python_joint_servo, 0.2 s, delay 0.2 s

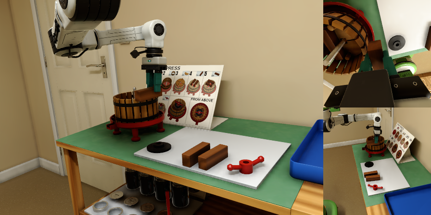R joints -72 76 87 94 -79 -101 -15, 743 189 210, -13 1 -99, -11 -99 1, 29. Torso joints 461. Base. Camera -77 -497 391, 76 61 -24, 61 -79 -7
arm.servo_j([-1.259, 1.332, 1.519, 1.645, -1.376, -1.766, -0.263])
arm.gripper.move(0.029)
torso.move(0.461)
base.move(0.000, 0.000, 0.000)

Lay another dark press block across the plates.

arm.servo_j([-1.232, 1.425, 1.474, 1.388, -1.412, -1.772, 0.008])
arm.gripper.move(0.001)
torso.move(0.459)
